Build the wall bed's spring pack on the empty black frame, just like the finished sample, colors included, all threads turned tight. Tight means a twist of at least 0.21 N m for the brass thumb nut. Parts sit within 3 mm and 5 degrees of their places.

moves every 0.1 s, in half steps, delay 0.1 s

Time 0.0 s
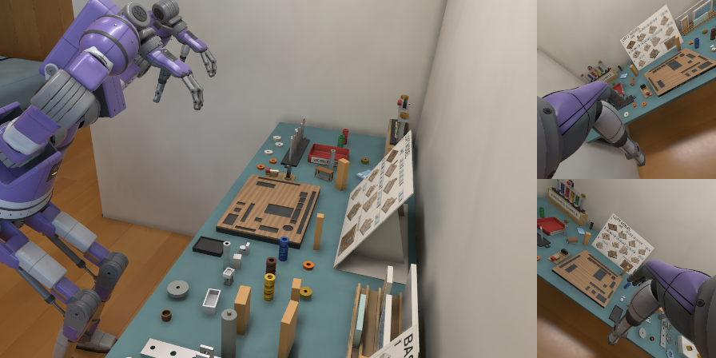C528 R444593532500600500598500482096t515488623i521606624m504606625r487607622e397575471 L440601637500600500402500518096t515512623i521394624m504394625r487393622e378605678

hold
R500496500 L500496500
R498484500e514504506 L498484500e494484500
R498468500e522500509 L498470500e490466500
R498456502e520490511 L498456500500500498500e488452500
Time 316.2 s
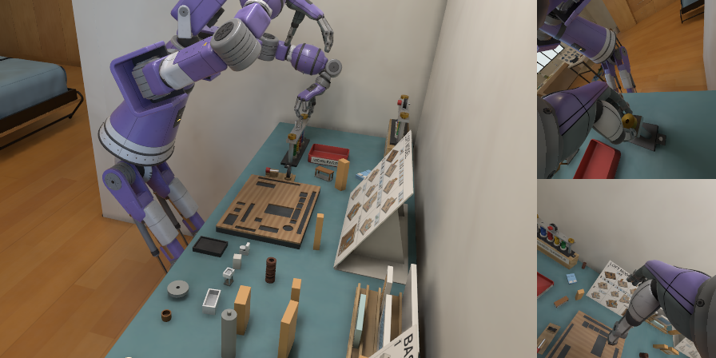C528 R530560572500600500596500474096t515488623i521606624m504606625r487607622e482552520 L545655691500600500591500541025t515473624i524433625m506435625r490458558e501591709

L500500504500492500500t500501500i500499500m500499500r500500501
L500502502502490500500t500502500i500498500m500498500
L500502502502486500500t500502500i500498500m500498500
L500500502500472500500t500503500i500497500m500497500
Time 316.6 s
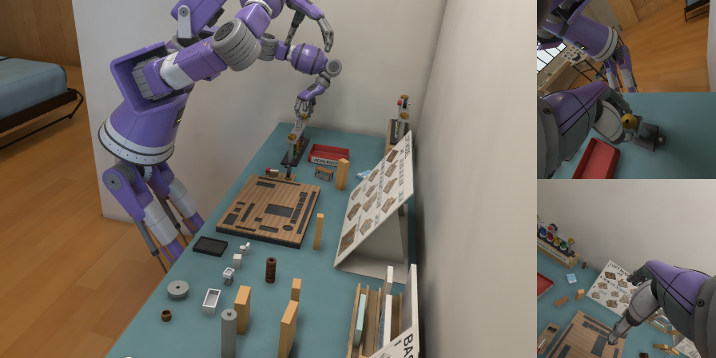C528 R530560572500600500596500474096t515488623i521606624m504606625r487607622e482552520 L545655692500600500589500546028t514475624i524431625m506433625r490458559e500591709

L500500500500452498500t500504500i500496500m500494500r500501501
L500500500500424498500r500501504e463490533
L500500500500404500500t501503500r500501505
L500500500498394500500r500501505
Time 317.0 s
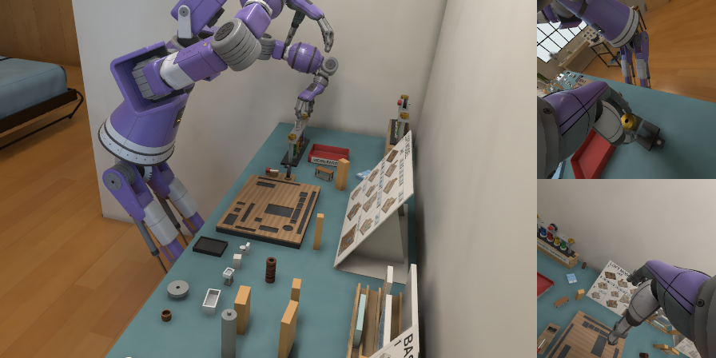C528 R530560572500600500596500474096t515488623i521606624m504606625r487607622e482552520 L546655692500600501563499578037t514478624i524427625m506427625r490459561e493589715

L498500500498392500500
L500498500500392500500r500500502
L500498500500392498500
L500500500498394498500r500500501
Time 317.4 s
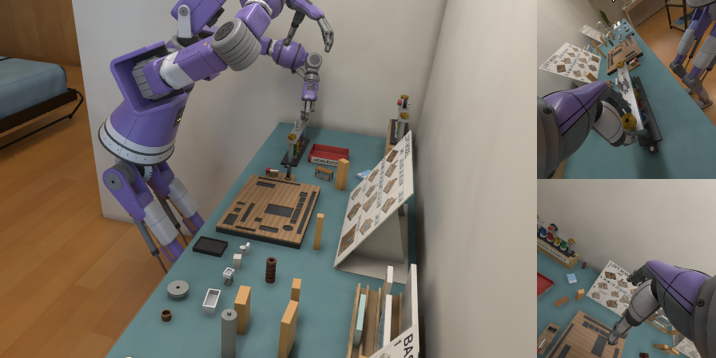C528 R530560572500600500596500474096t515488623i521606624m504606625r487607622e482552520 L546655692499600501480499598038t515479624i524427625m506426625r490460565e475588725

L498500500498396498500e415490529
L498500500498406498500
L500498498500418498500
L500498498500424498500
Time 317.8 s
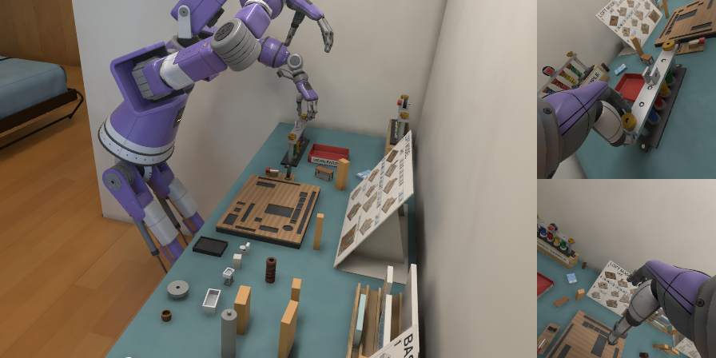C528 R530560572500600500596500474096t515488623i521606624m504606625r487607622e482552520 L545655692499600500427499569038t515480624i524427625m506426625r490460566e461585728

L500500496500426498500e474494505
L500500498498428500500
L500498498498426500500
L500500500500418500500
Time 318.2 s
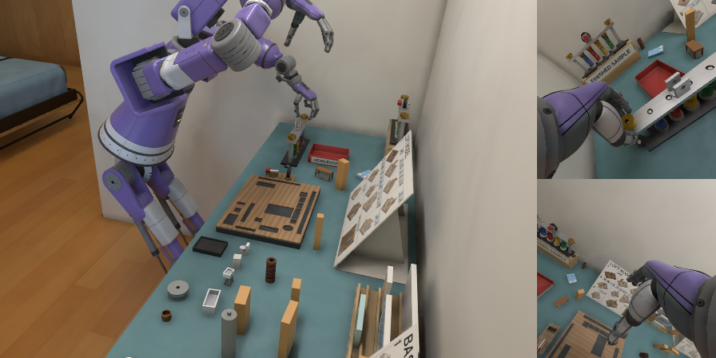C528 R530560572500600500596500474096t515488623i521606624m504606625r487607622e482552520 L545655692499600500403499523038t515480624i524427625m506426625r490460566e458585729

L502500500502408498500
L504498500502402498500
L502500500500394500500
L502500500500394500500
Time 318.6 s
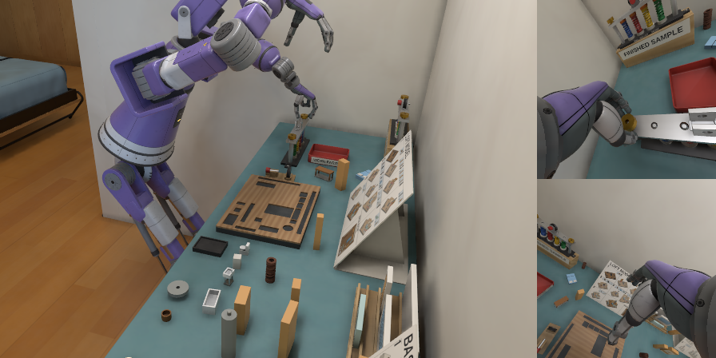C528 R530560572500600500596500474096t515488623i521606624m504606625r487607622e482552520 L545655692500600499414500448038t515480624i524427625m506426625r490460566e468587727

L500500502502396502500
L498500500502414502500e583510465
L500502498502438502500t500498500i500503500m501503500
L500500500502470502500t500495500i500505500m501505500
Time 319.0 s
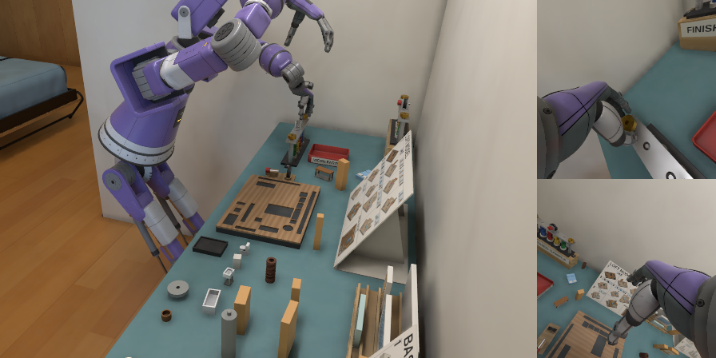C528 R530560572500600500596500474096t515488623i521606624m504606625r487607622e482552520 L546655692501600499456500410038t515480624i524427625m506426625r490460566e483589721

Li500505500m500505500
L498500500500504502500t500496500i500504500m500505500
L500500500500512502500i500502500m500502500
L500500500500528500500t501486496i499506498m500506497r500500498
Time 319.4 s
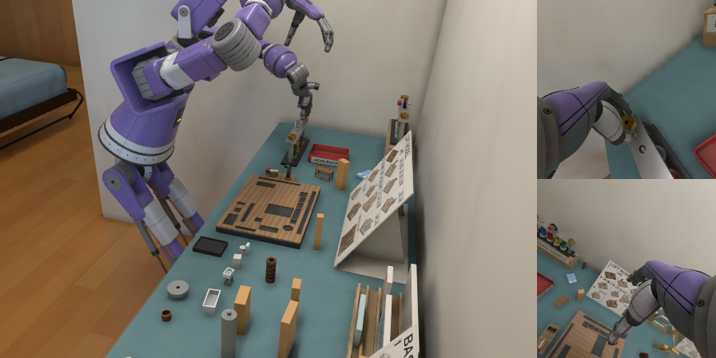C528 R530560572500600500596500474096t515488623i521606624m504606625r487607622e482552520 L545655692500600500462500408028t515475624i524432625m506432625r490460566e484589721

L500500500500546500500t502476492i499511496m499510495r500500497
L500500502500572500500t502476492m499511496
L500500502500594500500i499510497m500511496r500500497
L500498504500606498500t500478493r500500497
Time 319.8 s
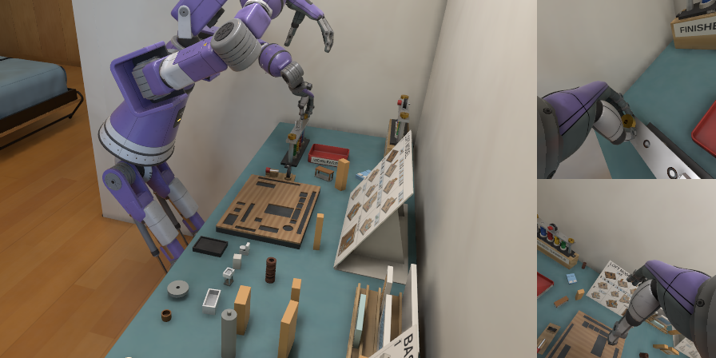C528 R530560572500600500596500474096t515488623i521606624m504606625r487607622e482552520 L545655691499600500429500430022t518472624i524436624m505434624r490460563e472588726

L500500502498606498500t498478493i498509498
L500500502498598500500t498480494i499508498m500509497r500500497
L500500502498592500500t497483495i499506499m500508498
L500500504500580498500t497487496i499505499m500505498r500499497e478494503
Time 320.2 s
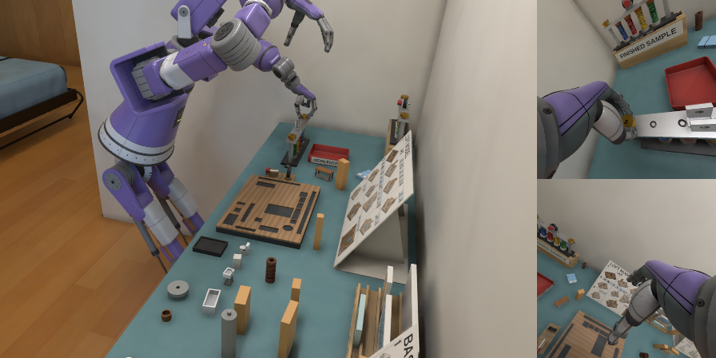C528 R530560572500600500596500474096t515488623i521606624m504606625r487607622e482552520 L545655691499600500400499496022t518472624i524436624m506434624r490460560e459584729

L500500504500574498500t497490497i499503499m500504498
L502500504498574498500t496492498i499503499m500504499r500499498
L504500504498572500500t496493498r500499499
L504500504500574500500t496490497i499505499m500506498r500499499
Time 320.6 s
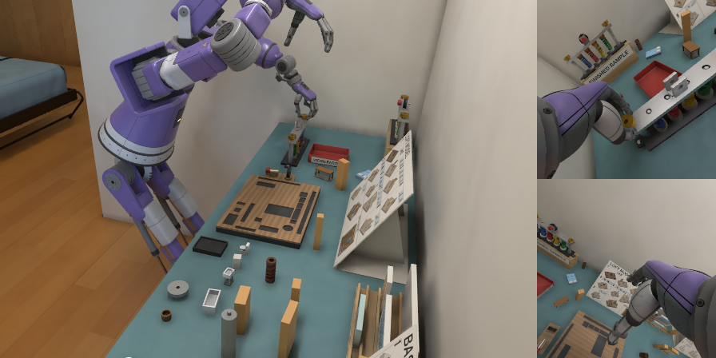C528 R529560572500600500596500474096t515488623i521606624m504606625r487607622e482552520 L545655691499600500416499554024t517472624i524435625m506433625r490459557e460584729

L504500504500580498500t497488497m500507498r500498499
L504500502498588498500t496487497i499506499
L504500502498598500500
L504500502500606500500t496488497
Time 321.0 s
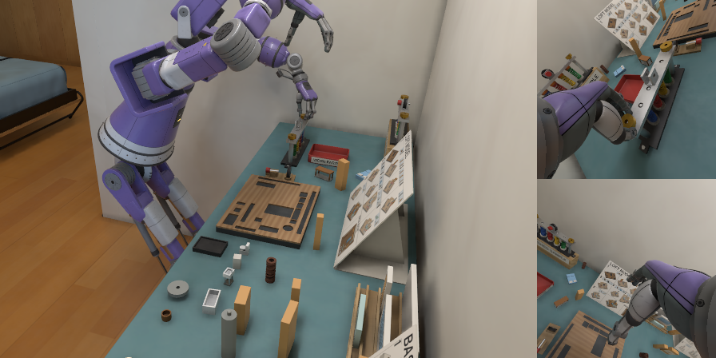C528 R529560572500600500596500474096t515488623i521606624m504606625r487607622e482552520 L545655692500600500456500590023t517472624i524435625m507433625r490457556e470587726

L504500502500606500500t496491497i499504499m500505498
L504500500500608500500t496494498i499503499m500504499e593510457
L504500500500608500500t495496499i500502499m500503499
L504500500500610500500t496495499m500504499
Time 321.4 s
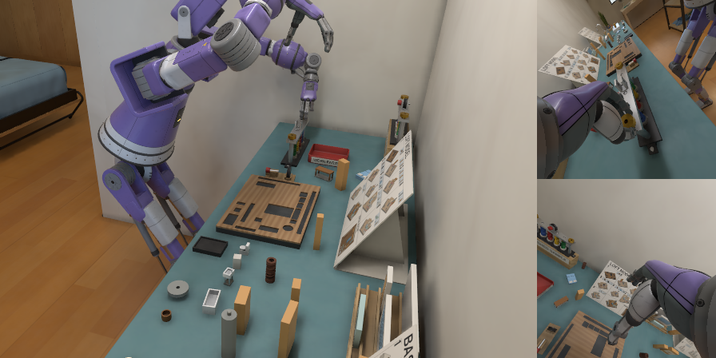C528 R530560572500600500596500474096t515488623i521606624m504606625r487607622e482553520 L545655692501600500539500592024t515472624i524434625m507432625r490457556e488590718

L502502498502608502500t497493498i499505499m500506498
L502500498502592502500t499491498
L502500498502572502500
L502500498500544500500t500490498i499505499m499507498
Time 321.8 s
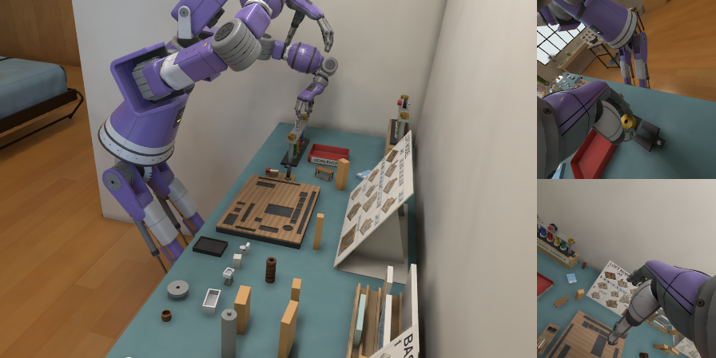C528 R530560572500600500596500474096t515488623i521606624m504606625r487607622e482552520 L545655692500600500584500554024t514472624i524434625m507433625r490457556e499591710

L502500498500520500500t500491498
Lt499492498m500506498
Lt499493498i500504499m500504498
Lt499495499i500503500m500504499
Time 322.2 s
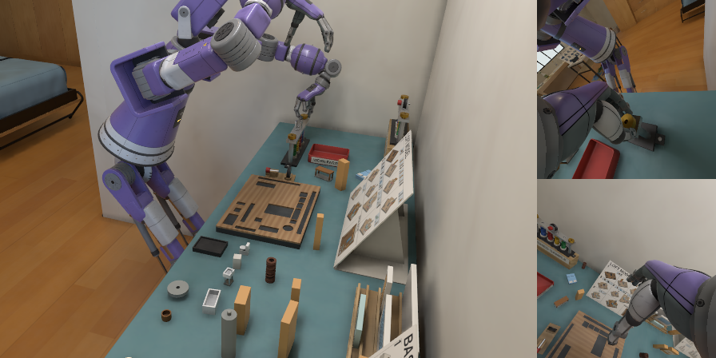C528 R530560572500600500596500474096t515488623i521606624m504606625r487607622e482553520 L545655692500600500591500542024t515473624i524434625m506433625r490457556e501591709

L502500500500498500500t499497500i500501500m500502500
L502500500500494500500t499500500i499500500m499500500
L502500500500492500500t500501500i499499500m500499500
L500500500500492500500t500502500i499498500m500499500
L500500498500480500500t500503500i500498500m500498500
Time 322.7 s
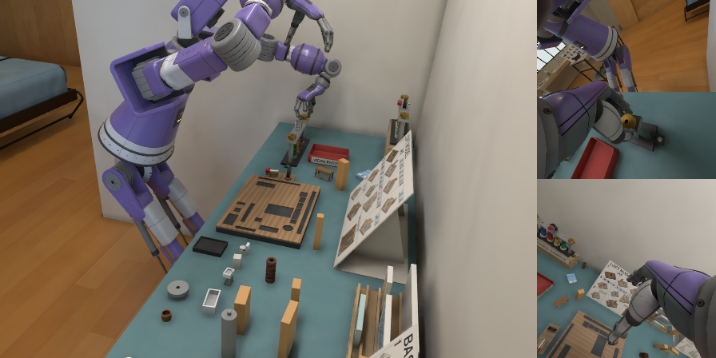C528 R530560572500600500596500474096t515488623i521606624m504606625r487607622e482553520 L545655692500600500589500545027t515474624i524433626m506431626r490457556e500591709

L500500498500462500500t500504500i500496500m500497500e486494512
L500500500500434500500t500505500i500495499m500496499r500502504
L500500502500410500500r500503506
L498502502500398500500i500498500m500498500r500502507
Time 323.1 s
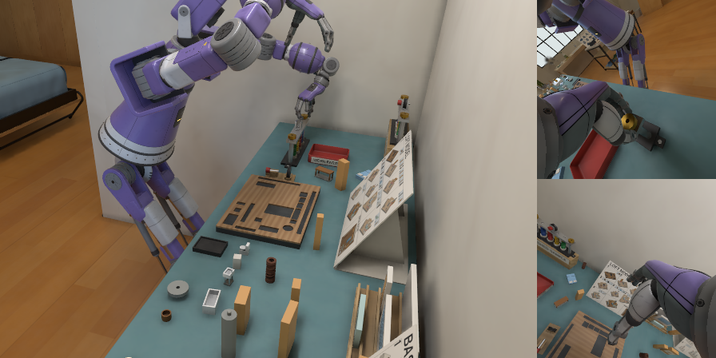C528 R530560572500600500596500474096t515488623i521606624m504606625r487607622e482552520 L546655691500600500568500574035t515478624i524428625m506428625r490458558e494591714

L498500502500394500500r500501506
L498500502498392500500r500500504
L500500500498392498500r500500503
L500500500498392498500
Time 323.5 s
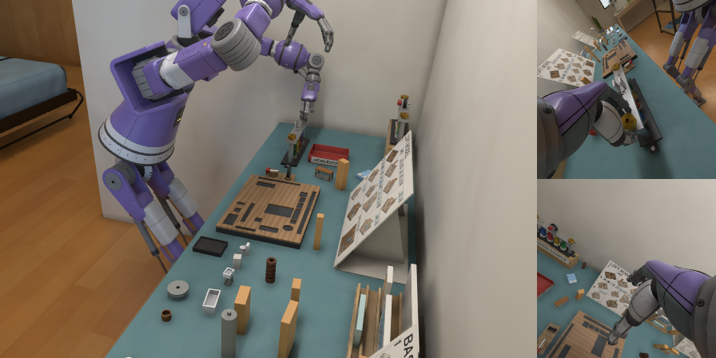C528 R530560572500600500596500474096t515488623i521606624m504606625r487607622e482552520 L546655692499600501498499600038t515479624i524427625m506426625r490460565e477588724

L498498500500392500500e411486531
L498498500500402500500
L498500500500414498500
L500498500498424498500e458488509
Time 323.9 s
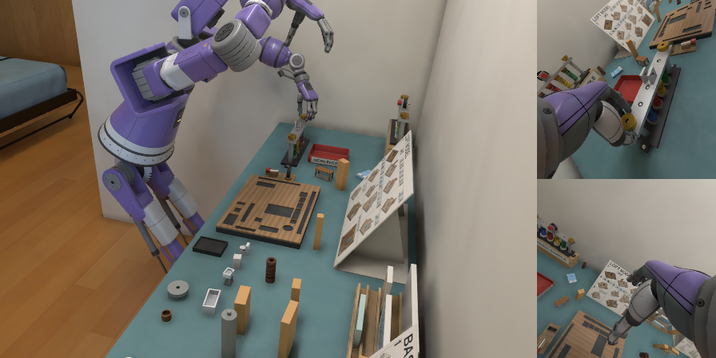C528 R530560572500600500596500474096t515488623i521606624m504606625r487607622e482553520 L546655692499600501431499573038t515479624i524427625m506426626r490459566e462585728

L498500498498430498500
L500500498500430498500
L498502498500430500500
L500500498500422500500e500512502
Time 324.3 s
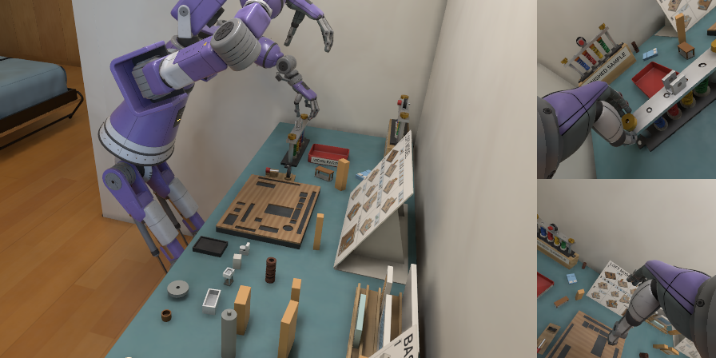C528 R530560572500600500596500474096t515488623i521606624m504606625r487607622e482552520 L545655692499600500405499530038t515480624i524427625m506426625r490459566e458584729

L502500500500414500500
L504498500500406498500
L502500502502398500500
L502500502502394500500
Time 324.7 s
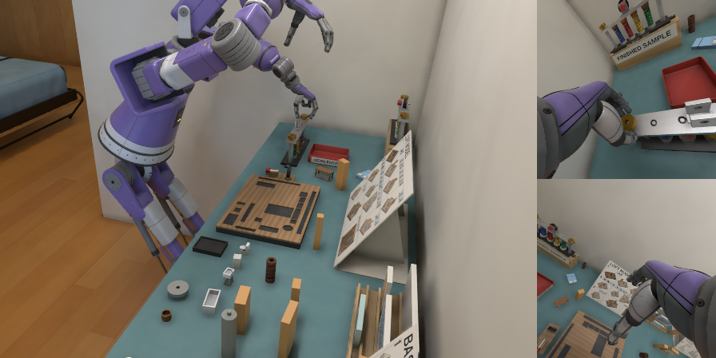C528 R530560572500600500596500474096t515488623i521606624m504606625r487607622e482552520 L545655692500600499405500468038t515480624i524427625m506426625r490459566e465587728

L500500500502390502500
L500500500502400502500
L500502500502424502500
L500500500502450502500t500495500i500505500m500505500
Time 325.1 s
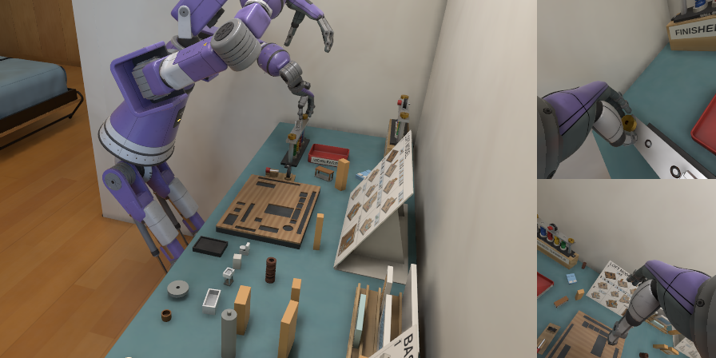C528 R530560572500600500596500474096t515488623i521606624m504606625r487607622e482552520 L546655692501600499450500413038t515480624i524427625m506426625r490459566e482590722

L498500500
L498500500500498502500i500505500m500505500
L498502500500506502500t501500500i500501500m500501500
L500500500500516500500t501492498i499504499m500503498r500500499
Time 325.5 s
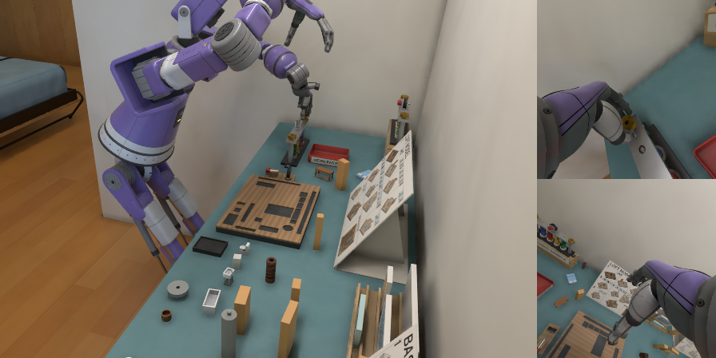C528 R530560572500600500596500474096t515488623i521606624m504606625r487607622e482552520 L545655692500600500463500407029t515476624i524432625m506431626r490459566e484590721

L500500500500534500500t501481495i499508498m500508497r500500497
L500500502500558500500t502471490i498513496m500513495
L500500502500582500500r500500497
L500500502500600500500t501474491i499512497m500511496r500500497
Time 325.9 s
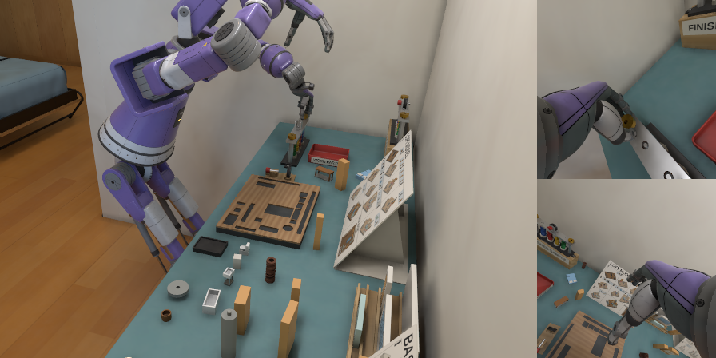C528 R530560572500600500596500474096t515488623i521606624m504606625r487607622e482552520 L546655691500600500436500423023t516472624i523436625m506435624r490459563e475588725

L500500504500606500500t501477492i499510497e411484529
L500500504498602498500t500479494i499509498m499509498r500500497
L500500504498596498500t499484495i499506498m499506498r500499497
L500500504498588498500t498489497i500503499m500504499
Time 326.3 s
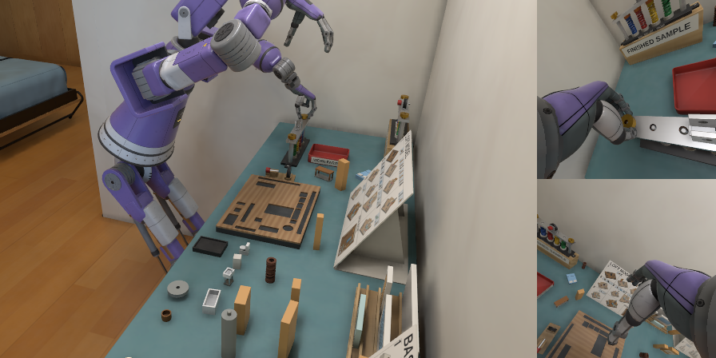C528 R529560572500600500596500474096t515488623i521606624m504606625r487607622e482553520 L545655691499600500401499486022t517472624i523436625m506435624r490459560e460585729

L500502504500580500500t498493498i500502499m500502499r500499497
L502500504500574498500t497495499i500501500m500502500r500499498
L502500504498568498500i499502500
L502500504498570500500t498490498i499505499m500505499
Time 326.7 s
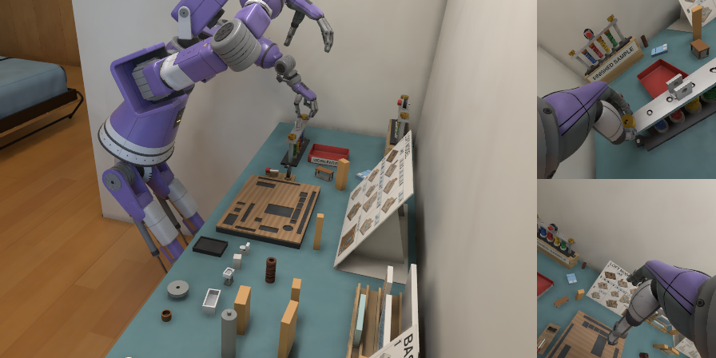C528 R530560572500600500596500474096t515488623i521606624m504606625r487607622e482553520 L545655691500600501409499541025t517473624i524434625m506434625r490458557e459583729

L504502504500574500500t498489497
L504502502500578500500i500506498m500506498
L504500502498588500500t497491498i500505499r500499499
L504500502498600500500t497492498m500505498
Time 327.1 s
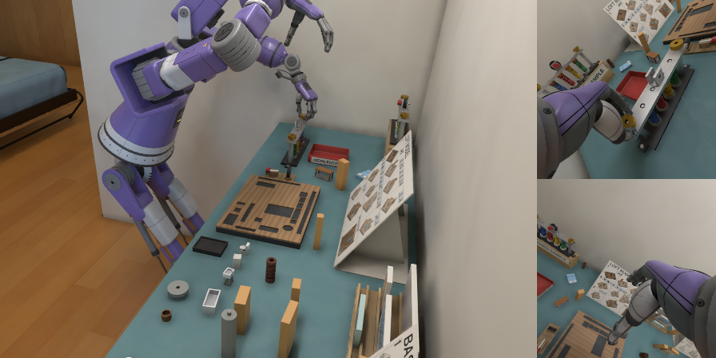C528 R529560572500600500596500474096t515488623i521606624m504606625r487607622e482553520 L545655692500600501443499582023t517472624i524435625m506434625r490458556e467586727

L504500502498608498500
L504500502500610500500i499504499m500504499e593512463
L504500500500608500500t497493499
L504500500500608500500t497494499
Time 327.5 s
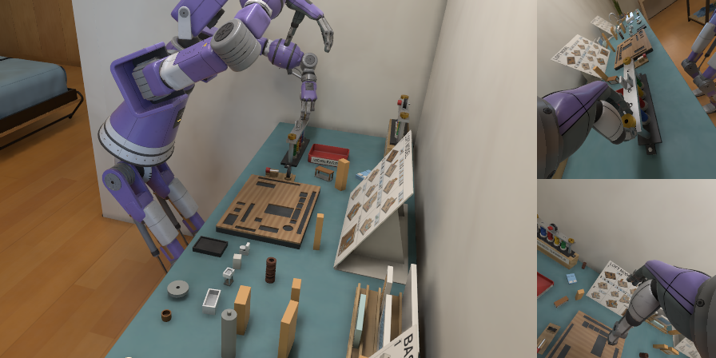C528 R529559572500600500596500474096t515488623i521606624m504606625r487607622e482552520 L545655692500600500515500599024t517472624i524434625m506433625r490457556e485589720

L502502500500610500500r500501501
L504500498502606500500t497496499i499503500m500503499
L504500498502588502500t498497499i499502500r500501502
L502500498500566502500t498498499m500502499r500501503
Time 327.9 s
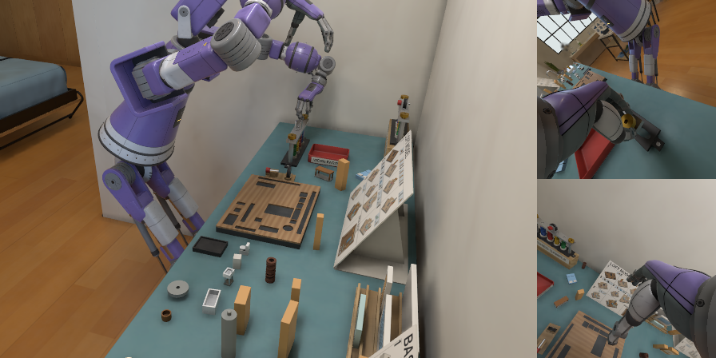C528 R530560572500600500596500474096t515488623i521606624m504606625r487607622e482552520 L545655692500600500578500562024t516473624i524434626m506433625r490457556e498592711

L502500498500538500500t498499499i500501499r500501504
Lt498499500r500501504
L502500498500504500500t499496499i500503499m500503499
Lt499491498i499505499m500505498r499500500
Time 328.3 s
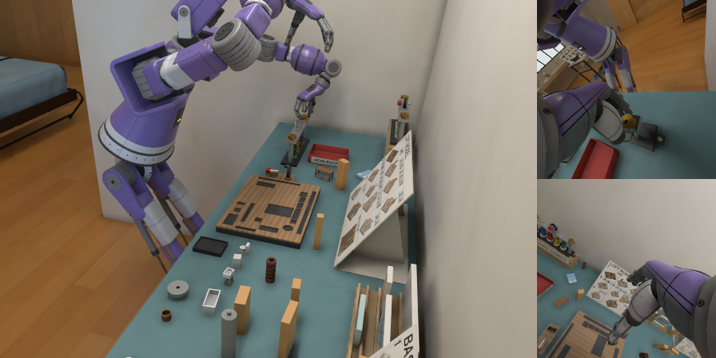C528 R530560572500600500596500474096t515488623i521606624m504606625r487607622e482552520 L545655692500600500591500542026t515474624i524434625m506433625r490459561e500592709

Lt500489498i499506499m500506498r500499497
Lt500491498i499505499r500500498
L500500500500498500500t500497500i500502500m500502500r501500500
L500500500500494500500t500501500i500499500m500499500r500501502
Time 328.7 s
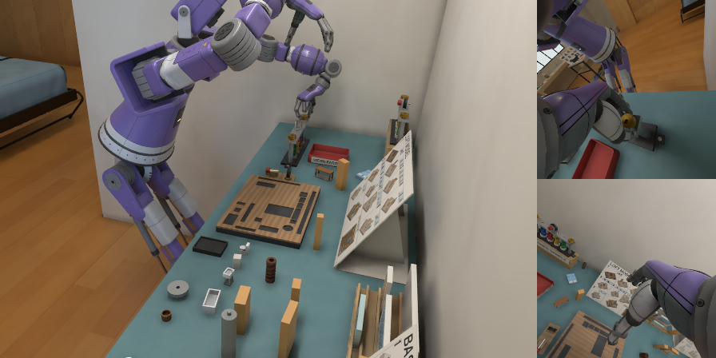C528 R530560572500600500596500474096t515488623i521606624m504606625r487607622e482552520 L545655692500600500591500542024t516473624i524434625m506433625r490458559e500592709

L500500500500492500500t500502500i500498500m500498500
L502500500500490500500t500503500i500498500m500498500e496492502
L502500500500476500500t500503500i500497500m500497500
L500500500500456500500t500504500i500496500m500496500
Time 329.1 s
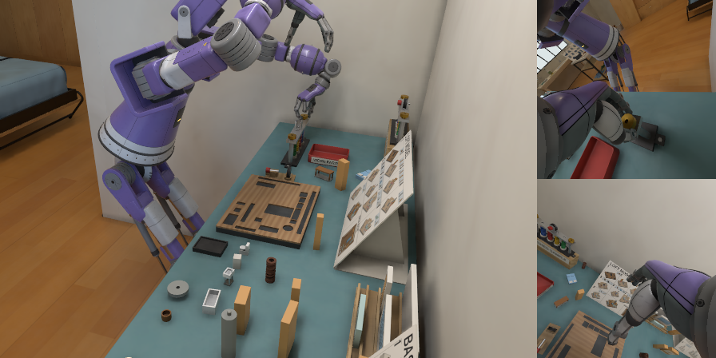C528 R530560572500600500596500474096t515488623i521606624m504606625r487607622e482552520 L546655692500600500586500551030t516476624i524431626m506430625r490459561e500591710

L498502500500430500500
L498500502500408500500i500497500r500500501
L500500502500394500500m500499500r500500503
L500500500500394500500t499501500r500500504
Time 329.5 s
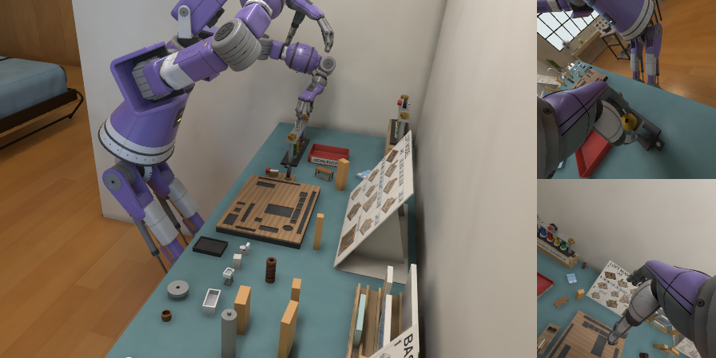C528 R530560572500600500596500474096t515488623i521606624m504606625r487607622e482552520 L546655692500600500549500587036t516479624i524428626m506427625r490459561e489591718

L500500500500394500500
L498498500498392498500r500500502
L498498500498392498500
L498498500498394498500e415484529
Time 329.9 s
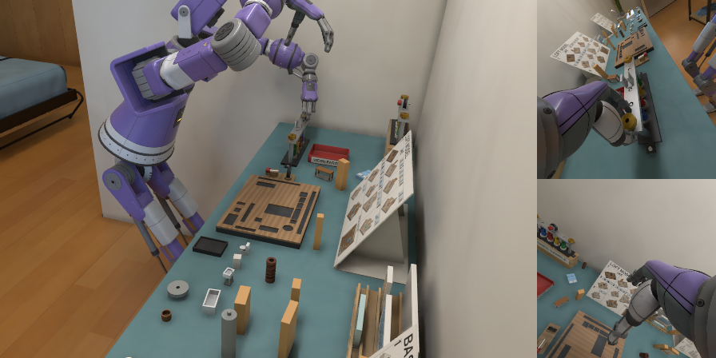C528 R530560572500600500596500474096t515488623i521606624m504606625r487607622e482552520 L546655692500600501475499597037t515479624i524427626m506427625r490459565e471587726

L500500500500404498500
L500500500500416498500
L500500498500424500500e460486509
L498500498498428500500
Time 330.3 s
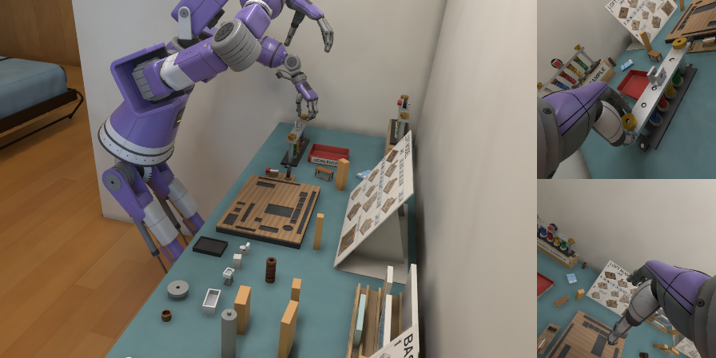C528 R530560572500600500596500474096t515488623i521606624m504606625r487607622e482552520 L545655692499600501421499561038t515479624i524427626m506427625r490459565e460584729

L500498498498430498500
L498502498500430500500
L500500498500424500500e506512500
L502500500500414500500
